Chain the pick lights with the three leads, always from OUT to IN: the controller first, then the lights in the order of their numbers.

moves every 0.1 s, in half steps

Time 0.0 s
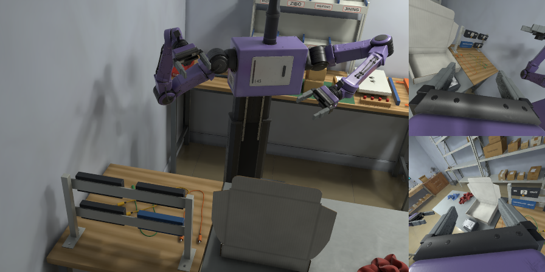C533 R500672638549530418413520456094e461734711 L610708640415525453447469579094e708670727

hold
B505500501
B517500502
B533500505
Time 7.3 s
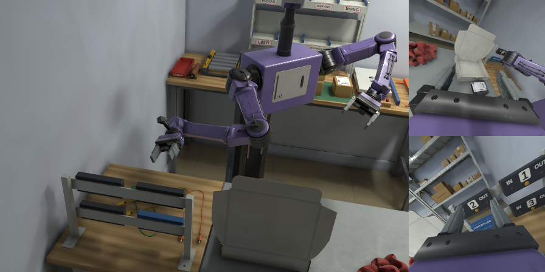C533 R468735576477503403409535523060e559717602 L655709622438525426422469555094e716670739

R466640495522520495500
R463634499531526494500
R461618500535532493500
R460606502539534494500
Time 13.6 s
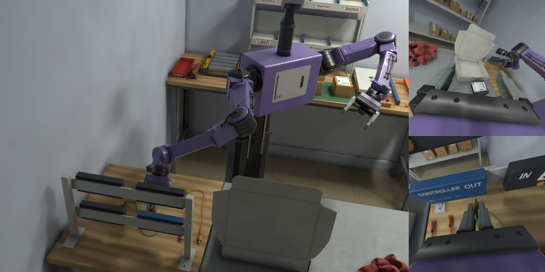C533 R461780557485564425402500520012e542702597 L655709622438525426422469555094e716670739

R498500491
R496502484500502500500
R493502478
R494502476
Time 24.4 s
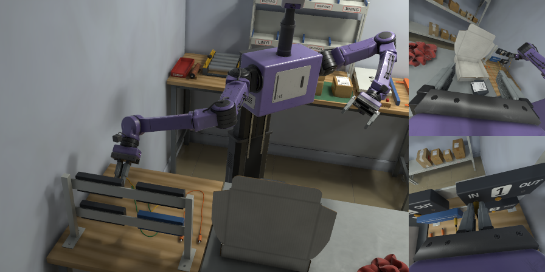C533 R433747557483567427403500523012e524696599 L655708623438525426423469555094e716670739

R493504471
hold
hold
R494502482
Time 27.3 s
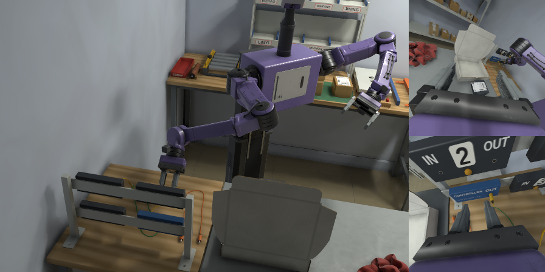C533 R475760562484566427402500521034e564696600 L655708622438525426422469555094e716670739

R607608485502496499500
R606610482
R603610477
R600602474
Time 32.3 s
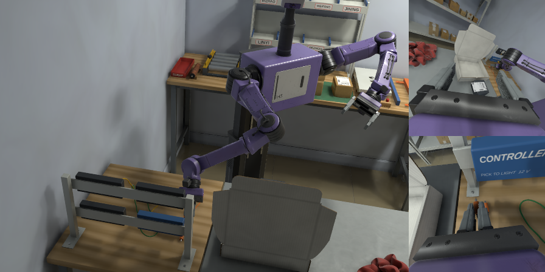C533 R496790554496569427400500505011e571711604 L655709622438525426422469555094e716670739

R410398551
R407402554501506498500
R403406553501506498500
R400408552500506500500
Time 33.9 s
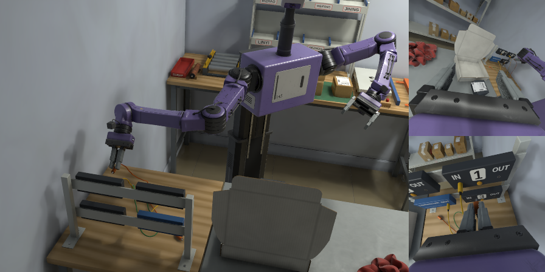C533 R423745574488569428402501518011e516704602 L655708622438525426422469555094e716670739

R383512465
R409514468
R436514475
R461508484
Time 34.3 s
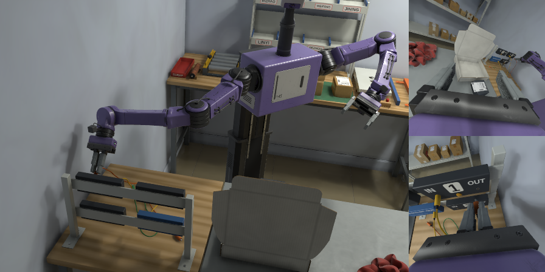C533 R409747570487568428402500518011e501703610 L655708622438525426422469555094e716670739

hold
hold
R499500498
hold
hold
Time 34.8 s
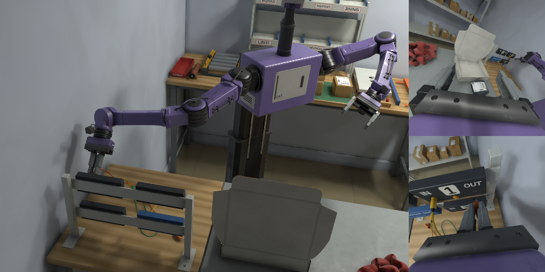C533 R407747569486568428402500519011e498703612 L655709622438525426422469555094e716670739

R499502489500502500500
R497502481
R496502474502502501500
R496500476
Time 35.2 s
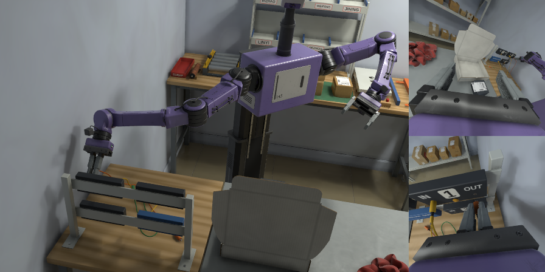C533 R407748566486568428402500520011e498703612 L655709622438525426422469555094e716670739

R495500478
R496500482
R496500482
R496500484
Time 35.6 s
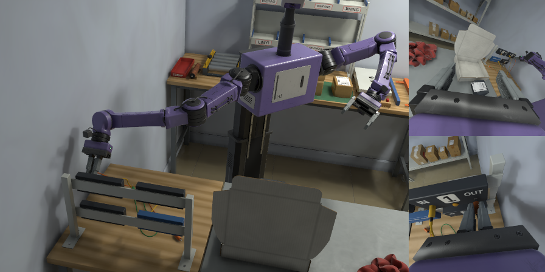C533 R406748563485569429402500520012e497703613 L655708622438525426422469555094e716670739

R498500485
R498500483
R497502481
R495502478
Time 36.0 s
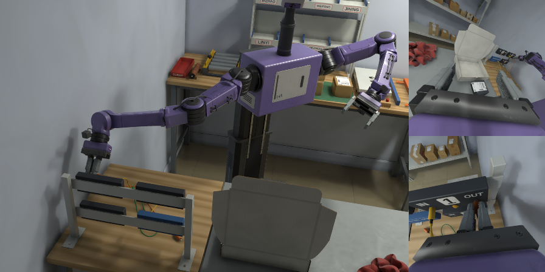C533 R406748562486569430402500520012e496703614 L655708623438525426423469555094e716670739

R494502476
R494504476
R495504478
hold
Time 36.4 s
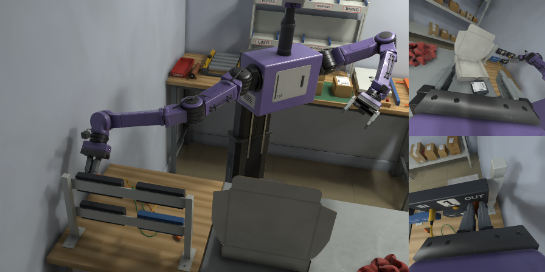C533 R406747561486570430402500520012e495703615 L655708623437525426423469555094e716670739

hold
R494506482
R498504491
R499502502
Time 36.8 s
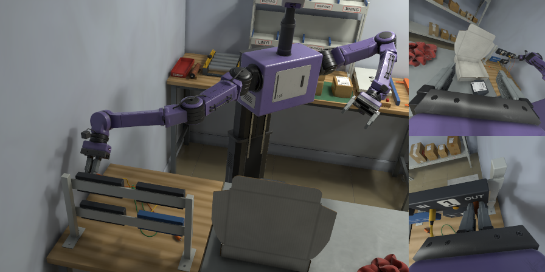C533 R406747561486570430402500520012e495703615 L655708623438525426422469555094e716670739

R499500502
R501500502
hold
hold
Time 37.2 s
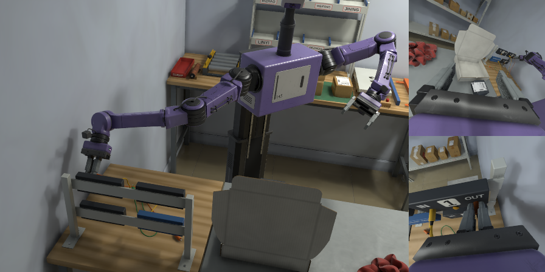C533 R406747561485568429402499520012e497703613 L655708622438525426422469555094e716670739

hold
R502500501501500498522
hold
hold
hold
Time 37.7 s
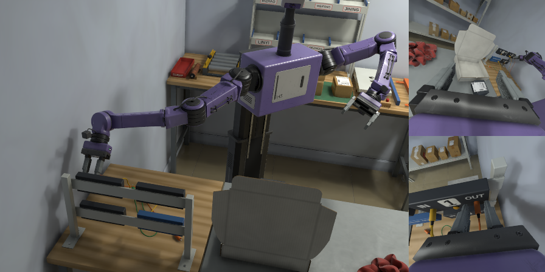C533 R406747561485569429402500520034e497703613 L655709622438525426422469555094e716670739

R501496504
R506480516
R519462530
R550442538498496501500e554494460
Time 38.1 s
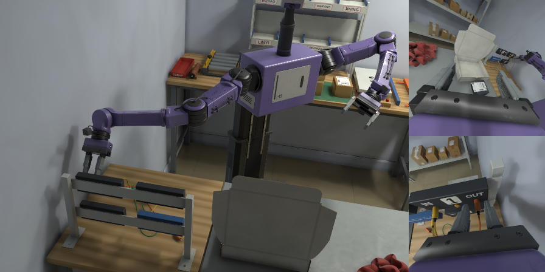C533 R406745563485569429402500520034e498702612 L655708622438525426422469555094e716670739

R585434539498492501500e576496447
R621446527496482501500e596496442
R643468513494474500500
R654500497494468498500
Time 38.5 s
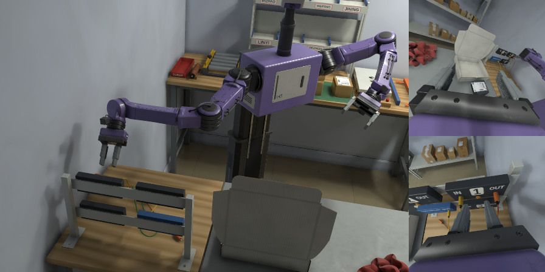C533 R425737568491567426401499512034e511702604 L655709622438525426422469555094e716670739

R654526488494464498500
R650548481497462497500
R644566478499462498500
R637580476502462499500
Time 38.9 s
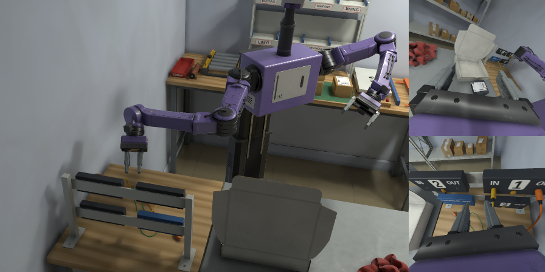C533 R447744566505565424400500493034e526704599 L655708622438525426422469555094e716670739

R631594474504464499500
R621606474506464500500
R610616473506466500500
R598624474508466500500
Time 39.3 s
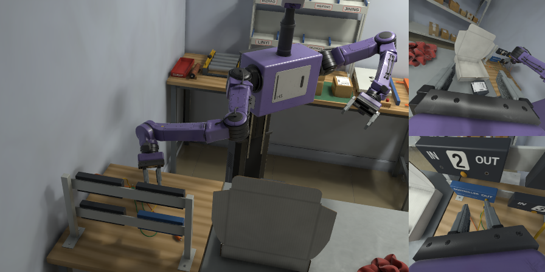C533 R464757562517567428403500477034e537707598 L655709622438525426422469555094e716670739

R588628473508470502500
R577634475510472503500
R569634473508478502500
R560624476506484502500
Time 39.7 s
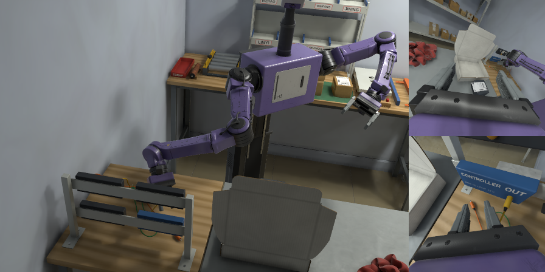C533 R476778558527570434407500462034e541714599 L655709622438525426422469555094e716670739

R552606476
R540578481
R528550487
R517526492
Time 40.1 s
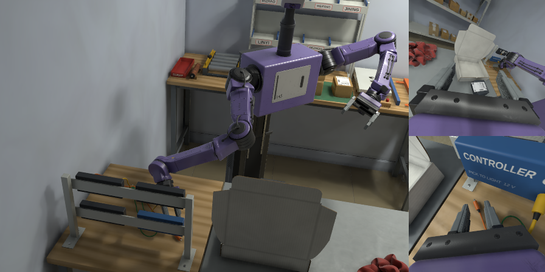C533 R483792555530571436409501458034e543719601 L655709622438525426422469555094e716670739

R509512496
hold
hold
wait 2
R502508494500494500497
